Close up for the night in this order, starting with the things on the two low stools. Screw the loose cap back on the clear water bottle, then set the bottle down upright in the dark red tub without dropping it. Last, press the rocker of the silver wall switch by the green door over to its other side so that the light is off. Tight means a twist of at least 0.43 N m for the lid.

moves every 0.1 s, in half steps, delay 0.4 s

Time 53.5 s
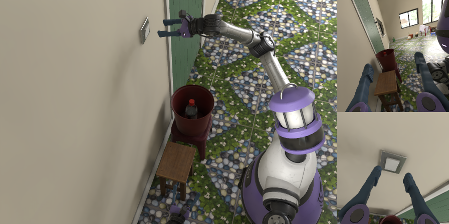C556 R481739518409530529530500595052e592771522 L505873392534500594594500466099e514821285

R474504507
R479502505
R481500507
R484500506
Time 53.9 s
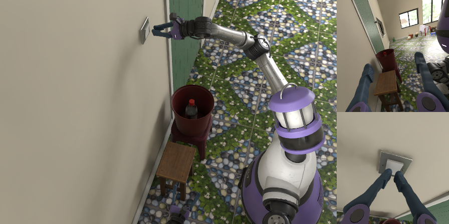C556 R472743520409530529530500595000e587772520 L505873392534500594594500466099e514821285

R488500504
R493500503
R500500500
R507500497
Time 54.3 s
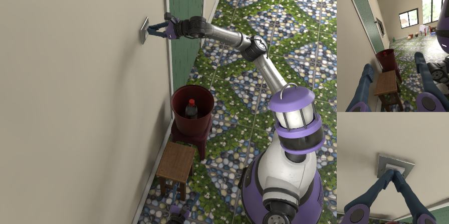C556 R467743521409530528530500595000e583772517 L505873392534500594594500466099e514821285

R516500494
R523498494
R517498497
hold
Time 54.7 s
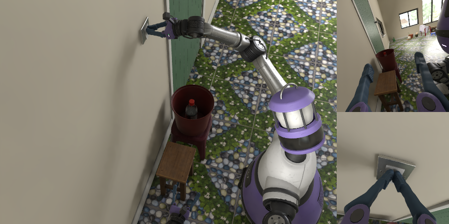C556 R466743521409530529530500595000e582772517 L505873392534500594594500466099e514821285

hold
hold
R519496493500500500540
R539488488500500500540
